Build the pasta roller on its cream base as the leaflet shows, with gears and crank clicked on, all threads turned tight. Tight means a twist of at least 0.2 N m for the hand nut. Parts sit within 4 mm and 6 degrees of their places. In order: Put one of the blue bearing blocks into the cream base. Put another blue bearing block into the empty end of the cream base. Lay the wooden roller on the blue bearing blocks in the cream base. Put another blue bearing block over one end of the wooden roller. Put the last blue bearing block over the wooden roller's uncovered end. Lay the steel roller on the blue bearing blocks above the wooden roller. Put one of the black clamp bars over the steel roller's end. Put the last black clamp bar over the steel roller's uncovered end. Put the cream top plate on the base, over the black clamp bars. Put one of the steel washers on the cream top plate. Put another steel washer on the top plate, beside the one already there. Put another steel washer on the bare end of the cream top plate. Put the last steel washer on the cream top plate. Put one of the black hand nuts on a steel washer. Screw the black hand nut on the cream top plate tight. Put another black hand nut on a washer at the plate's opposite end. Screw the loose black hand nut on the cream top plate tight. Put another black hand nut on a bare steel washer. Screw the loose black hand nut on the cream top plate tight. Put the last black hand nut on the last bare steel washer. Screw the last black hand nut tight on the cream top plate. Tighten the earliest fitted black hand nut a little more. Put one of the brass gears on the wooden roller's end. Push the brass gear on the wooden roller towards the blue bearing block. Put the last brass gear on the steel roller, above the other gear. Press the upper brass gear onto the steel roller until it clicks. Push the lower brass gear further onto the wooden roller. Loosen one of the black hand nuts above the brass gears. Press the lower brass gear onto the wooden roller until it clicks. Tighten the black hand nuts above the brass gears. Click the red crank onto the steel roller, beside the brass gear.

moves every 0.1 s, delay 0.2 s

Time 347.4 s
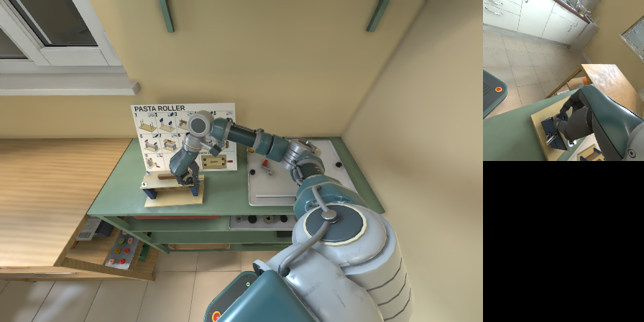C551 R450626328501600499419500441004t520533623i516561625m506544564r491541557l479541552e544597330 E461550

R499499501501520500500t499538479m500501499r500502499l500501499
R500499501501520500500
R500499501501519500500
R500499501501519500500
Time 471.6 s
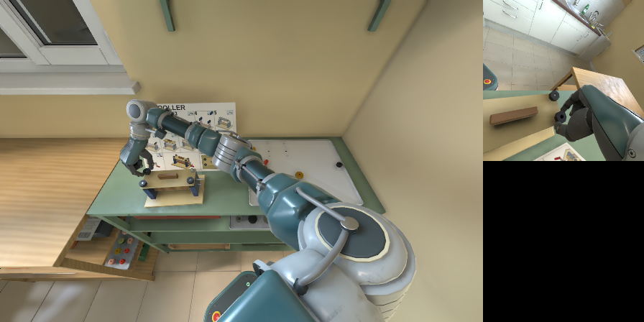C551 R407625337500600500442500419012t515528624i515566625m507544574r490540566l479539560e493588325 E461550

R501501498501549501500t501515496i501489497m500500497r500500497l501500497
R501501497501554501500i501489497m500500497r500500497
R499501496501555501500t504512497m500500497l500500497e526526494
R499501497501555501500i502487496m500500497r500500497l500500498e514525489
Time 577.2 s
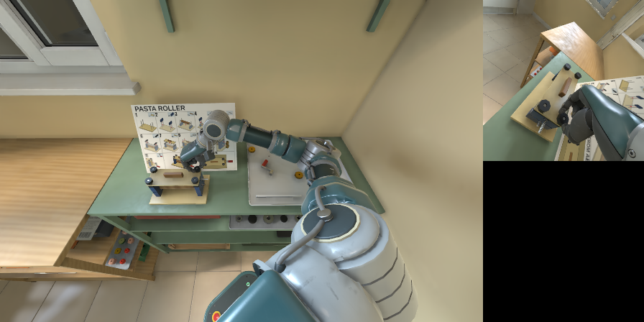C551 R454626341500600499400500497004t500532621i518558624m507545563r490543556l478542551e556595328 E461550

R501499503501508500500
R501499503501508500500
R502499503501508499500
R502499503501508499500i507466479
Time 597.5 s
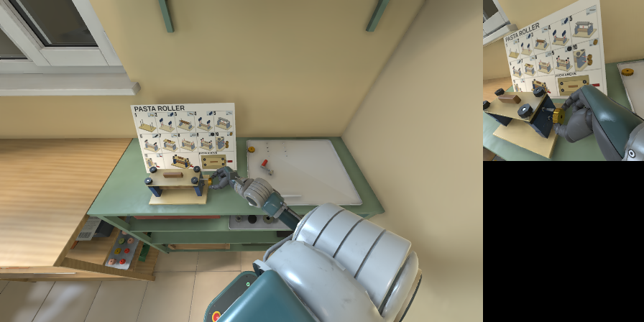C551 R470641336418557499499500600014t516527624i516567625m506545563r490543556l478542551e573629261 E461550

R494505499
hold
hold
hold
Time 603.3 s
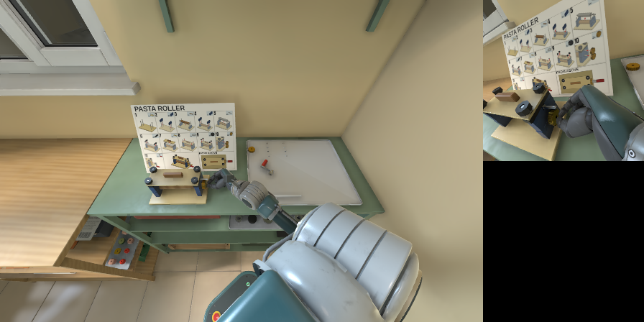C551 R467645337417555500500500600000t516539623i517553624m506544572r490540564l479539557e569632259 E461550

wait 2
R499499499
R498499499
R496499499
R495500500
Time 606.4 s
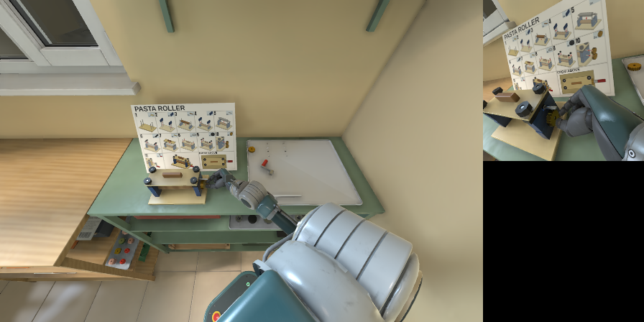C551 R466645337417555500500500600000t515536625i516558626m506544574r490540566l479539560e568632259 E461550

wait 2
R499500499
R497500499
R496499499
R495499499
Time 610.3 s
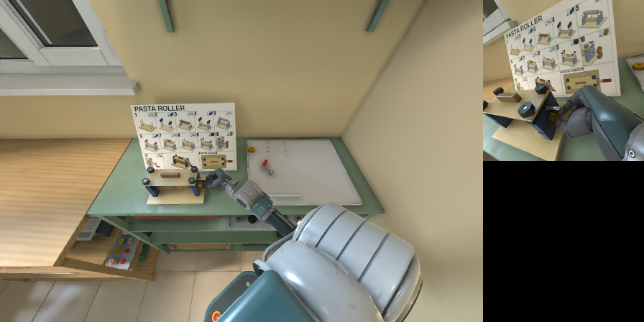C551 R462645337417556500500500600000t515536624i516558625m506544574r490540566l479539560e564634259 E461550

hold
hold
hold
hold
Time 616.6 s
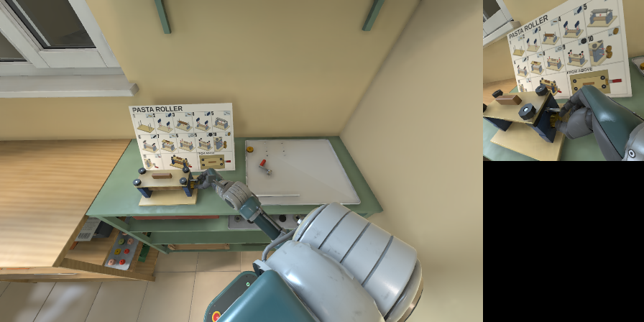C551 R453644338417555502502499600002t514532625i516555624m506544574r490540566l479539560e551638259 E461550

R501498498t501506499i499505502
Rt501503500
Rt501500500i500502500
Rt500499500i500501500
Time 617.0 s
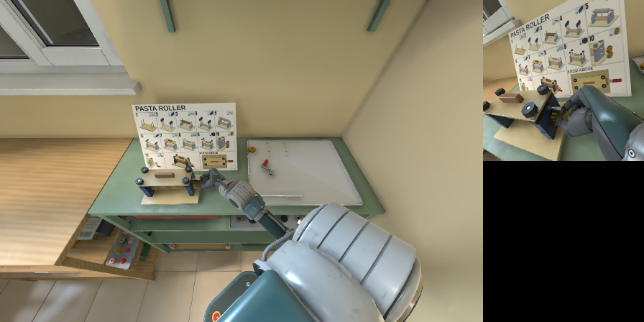C551 R457643336417556500500500600000t515539623i515561627m506544574r490540566l479539560e558637258 E461550

Rt500498500i500500499
R496502500t500498500
R488507499t500497501i500499500
R483510499i500499500
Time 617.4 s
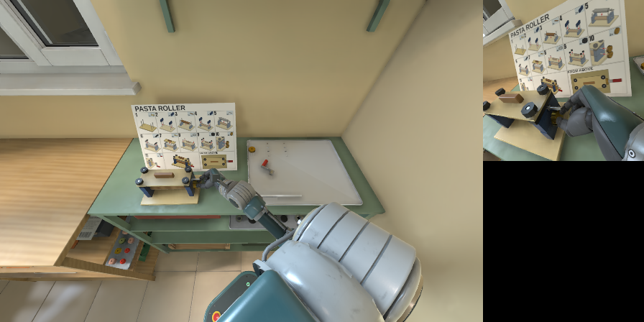C551 R457643336417555500500500600000t515539624i515561627m506544574r490540566l479539560e558637259 E461550

R479512497
R477514497
Rt500504499
hold
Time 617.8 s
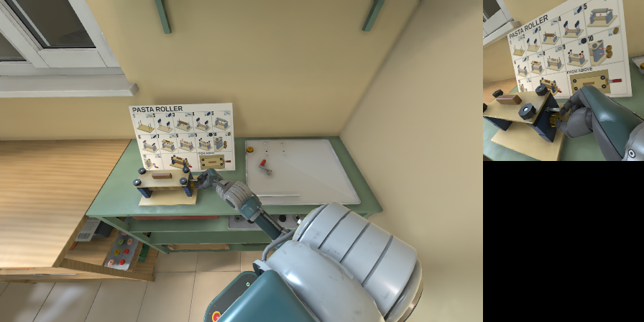C551 R453645337416555502501499600002t515533625i516556625m506544574r490540566l479539560e552638259 E461550

Rt499507498i499504501
Rt499508498i499505502
R484509495t499509498
R497503496t499509498
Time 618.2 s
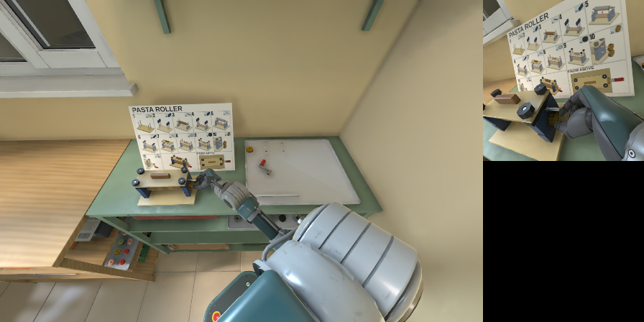C551 R451645338417555502501499600004t515531625i516556625m506544574r490540566l479539560e550639259 E461550

R511495496t499510498i499505502
R513493498t500507498
Rt500501499i500499499
Rt500496501i500497499
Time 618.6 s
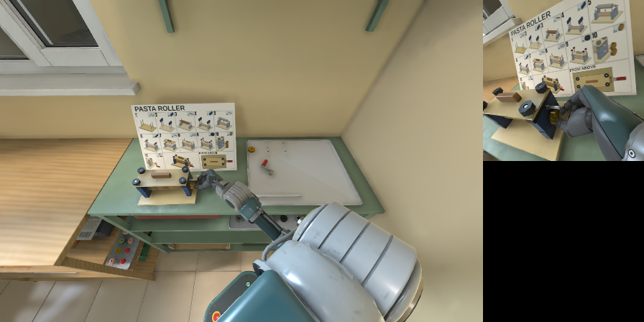C551 R455644336417555500500500600000t515538624i515561627m506544574r490540566l479539560e556638258 E461550

R501500499
Rt500496501i500498499
hold
R500500500
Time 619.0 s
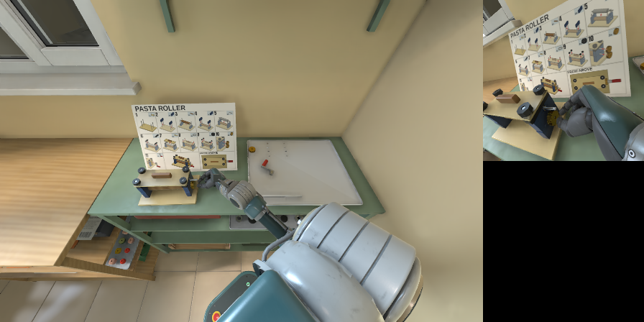C551 R457643336417555500500500600000t515538624i516559626m506544574r490540566l479539560e558637258 E461550

R501500500
hold
hold
R500500499
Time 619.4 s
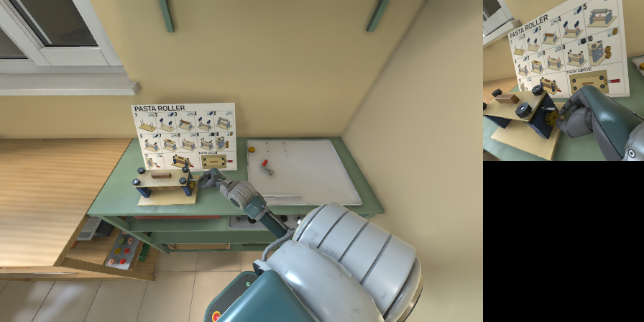C551 R458643336417555500500500600000t514536624i516557625m506544574r490540566l479539560e559637259 E461550

hold
R499502498t500505500i500497500
R497504497
R494506495i500496500
R493506495t500504500i500496500
R495505496i500496500
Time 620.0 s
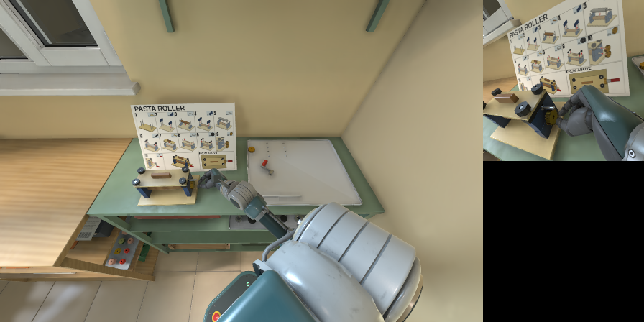C551 R457644336417555500500500600000t515539624i516555625m506544574r490540566l479539560e558637258 E461550

Rt502512496i502489496m500500499r500500499l500500499
Rt504530486i506471485m500500497r500500497l500500498
Rt503527488i505475487l501500497
Rt502517493i503484493m500500497r500500497l501501497
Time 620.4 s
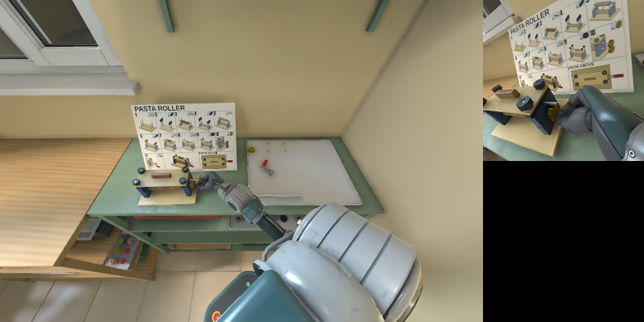C551 R455647335417555500500500600000t515541625i516552626m506544574r490540566l479539559e557637257 E461550

Rt502507497i501493497m500500497r500500497
Rt502502498i501498499m500500497r500500497l500500498
R498499499i501498499m500500497r500500497l500500498
Rt501502498i501498499m500500497r499501498
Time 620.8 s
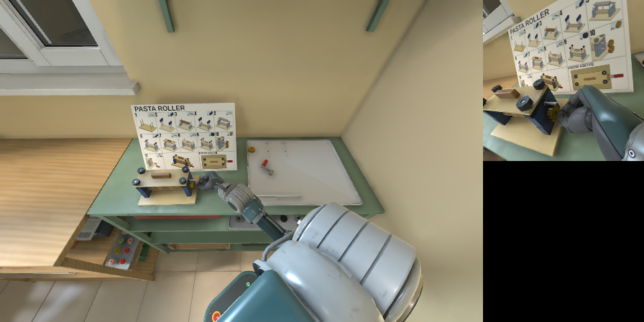C551 R455647335417555500500500600000t514543624i517552625m506544569r491540561l479540556e557637257 E461550

Rt501503499m500500499l500501499
Rr500501500
Rm500500501r500501501l500500501
hold
R499500499
R497500499
R496500498
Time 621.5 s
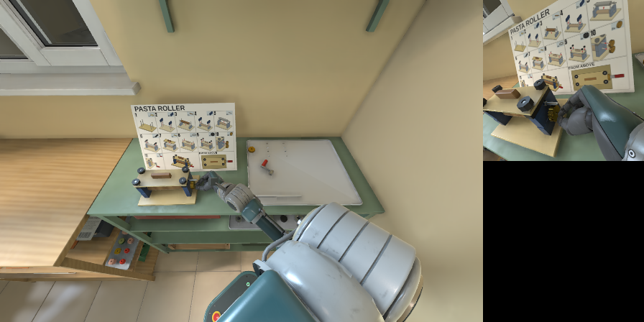C551 R455646335417555500500500600000t514542623i517553625m506544567r490541560l478540555e556637257 E461550

R496499498
R496499499
R496499499
R500500499
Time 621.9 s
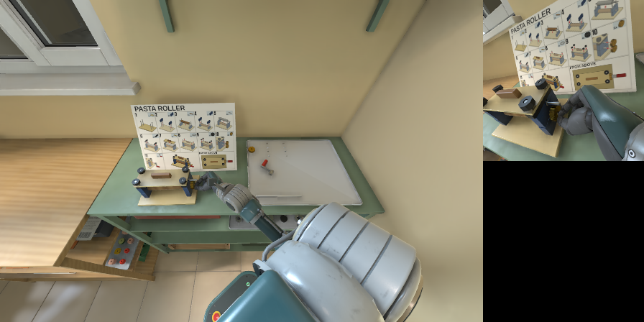C551 R454647335417556500500500600000t514542623i517553625m506544567r490541560l478540555e555638256 E461550

Rt501507498i501495499m500500502r500500501l501500501
Ri501494498r500500502
Rm500500502
Rt501507498i500494498m500500502l500499501
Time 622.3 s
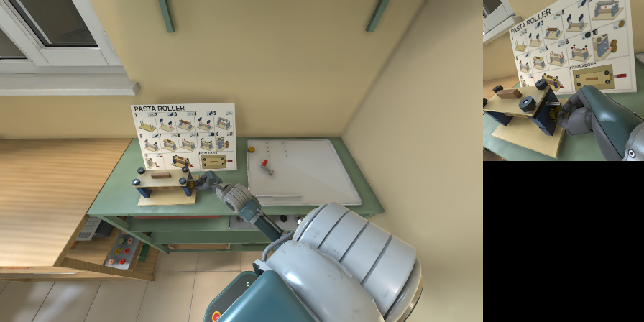C551 R454646335417556500500500600000t514542623i517553625m506544569r490541561l479540555e555638257 E461550

hold
Ri501493498
R499502499i501493498
R498503500t502508498
R492507500m500500499
R486511499
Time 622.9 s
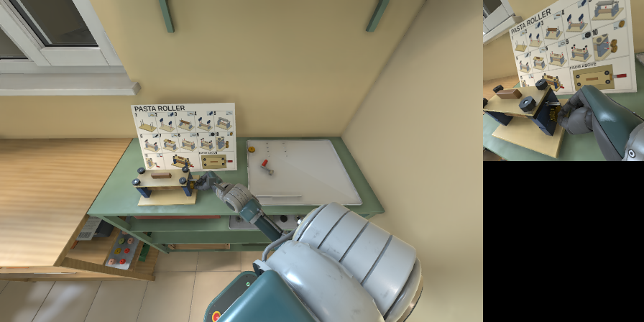C551 R454646335417555500500500600000t514542624i517552625m506544571r490541562l479539556e555638257 E461550

R481514498e489503504
R477517497m500500501e492503509
R477518496e493502507
Rr500499501
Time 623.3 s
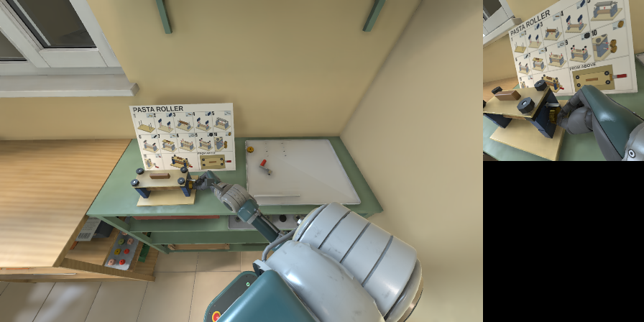C551 R451647336416554501501499600000t513539625i518547624m506544570r490541562l479539556e551639258 E461550

hold
hold
R493508493
R506500493
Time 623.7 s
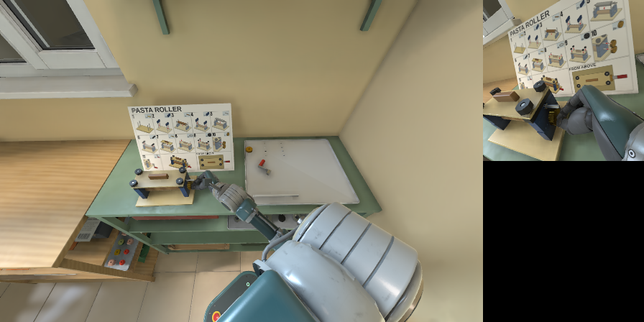C551 R449647337416554502501498600000t513537625i518544623m506544571r490540563l479539557e550638261 E461550

R506500496
R503500497l500500501
hold
R500501499
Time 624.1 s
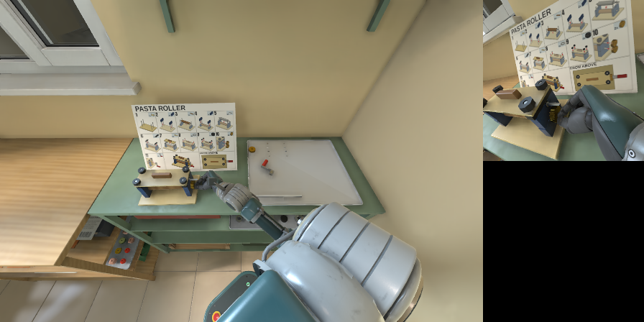C551 R454646336417555500500500600000t513541625i517550625m506544571r490540563l479539557e558637260 E461550

hold
hold
R501500500t503510497i501493497
R502500500t502506499i500497499m500500498r500501498l501501498
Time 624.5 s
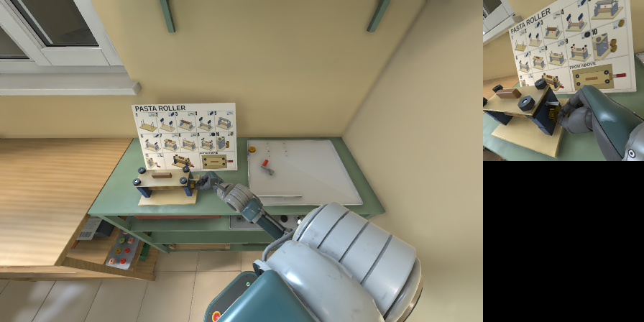C551 R455647335417555500500500600000t513542624i517551625m506544571r490540563l478539557e558637259 E461550

Rt502505498
Ri500497499m500500498r500501498
Ri501497499l500500499
Rm500500499
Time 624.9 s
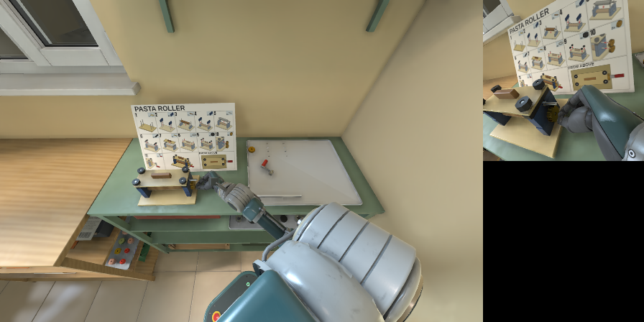C551 R455647335417555500500500600000t513542625i517552626m506544570r490541562l479540556e559637260 E461550

Rt502504499i500498499
Rt502495500i499506500m500500501r500500501l500500501
Rt502482501i499518501m500500504r500499503l500500502
Rt502476500i499524500m500500506r500499505l500500503
Ri499519500m500499504r500499503l500500502
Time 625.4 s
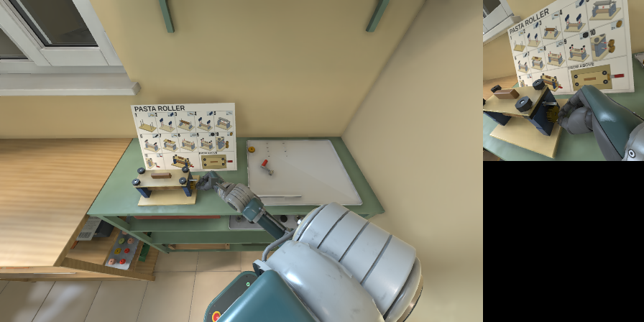C551 R455647335417555500500500600000t513541624i517553625m506544569r490541561l478540555e559637260 E461550

Rm500500502r500500502l500500502
Rt500497500
hold
R499499500i499500500l501499501
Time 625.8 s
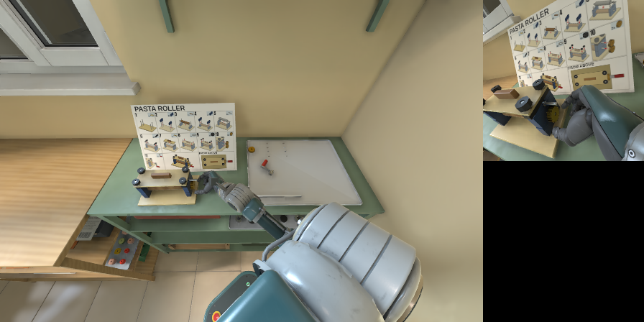C551 R455647335417555500500500600027t515518624i516576626m506543574r490540565l478540558e559637260 E461550

R495498500
R492497501t500501500i500499500
R491497501
R492497501
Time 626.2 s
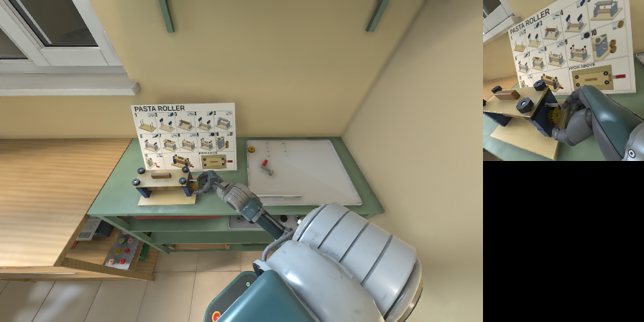C551 R454646336417555500500500600028t515517624i515577626m506544574r490540566l479539560e558637260 E461550

hold
hold
hold
hold
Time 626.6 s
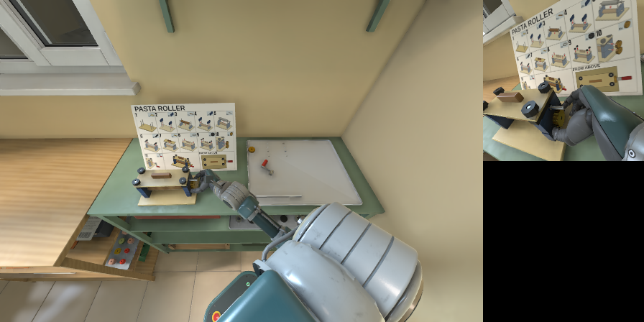C551 R451646336417555500500500600027t515518624i515576626m506544574r490540566l479539560e555638261 E461550

hold
R498499498
hold
R498500498
R499500498
hold
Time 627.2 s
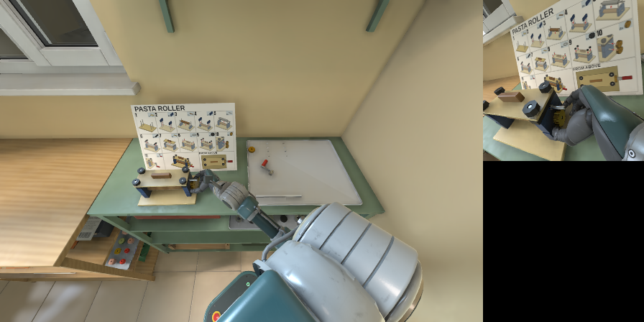C551 R451646336417555500500500600027t515518624i515576626m506544574r490540566l479539560e554638261 E461550

hold
Rt501505500i500494500
Rt501510500i500489500
Rt501504499i500495499
Rt501511498i501490498m500500497r500500498l500500498
Rt501513497i502487496r500500497
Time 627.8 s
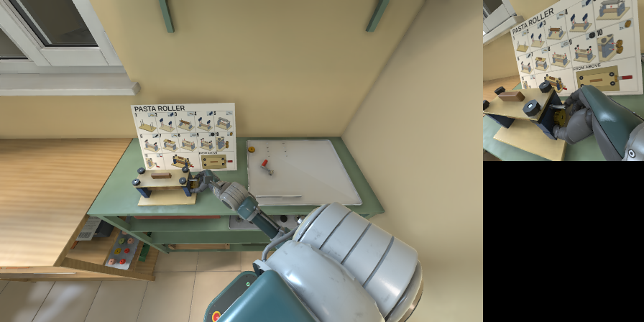C551 R451646336417555499500500600018t515524624i515570626m506544574r490540566l479539560e554638261 E461550

Rt501507499i501493499m500500497l501500497
Rt501505499m500500497r500500497
Ri500495499m500500497r500500497l501500497
Rm500500497
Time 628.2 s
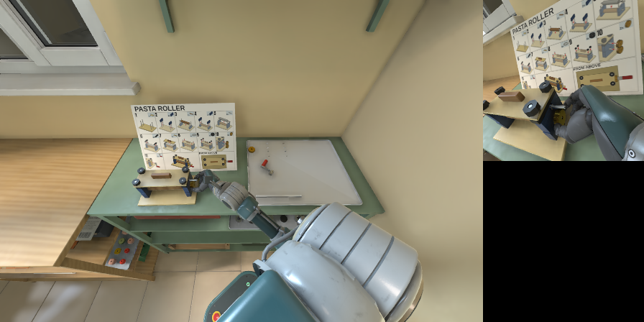C551 R451646336417555499500500600014t515526624i516568625m506544571r490540563l479539557e554638261 E461550

Rm500500497r500500497l500500498
hold
R501500499m500500497r499501498l500501498
R503500499
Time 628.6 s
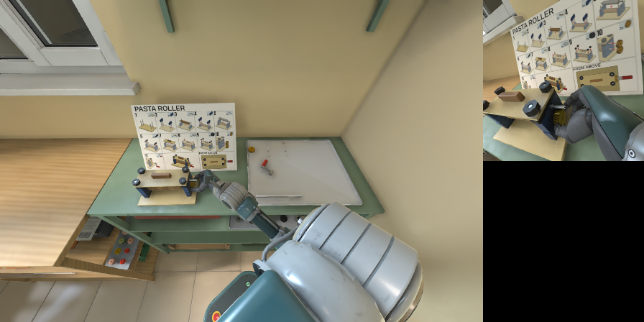C551 R451646336417555500500500600015t515526624i515568625m506544567r491540560l479539554e554638261 E461550

R505499499t501506499i501493499m500501498r499501498
R506499499
R506500499r500501499l500501499
R506500499
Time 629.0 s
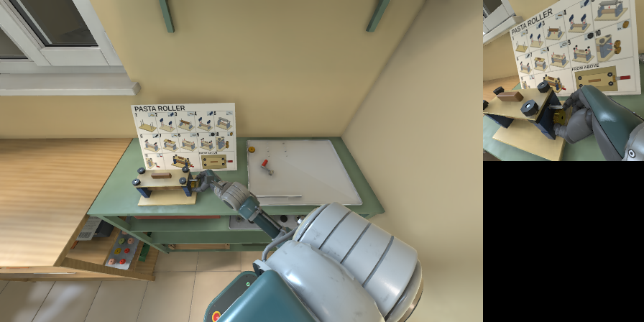C551 R452646336417555499500501600015t515526624i515568625m506544564r490541558l479540553e555638261 E461550

R506499499
R505498499
R504499499
hold
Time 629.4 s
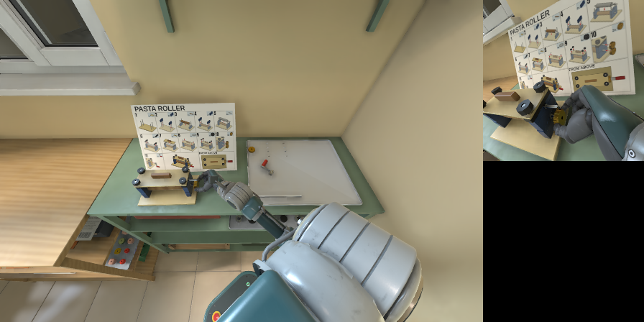C551 R455646336417555500500500600015t515526624i516568625m506545564r490542557l478541552e558637260 E461550

hold
hold
R500500499500500501500
R499500500500500502500
R498499500500500502500
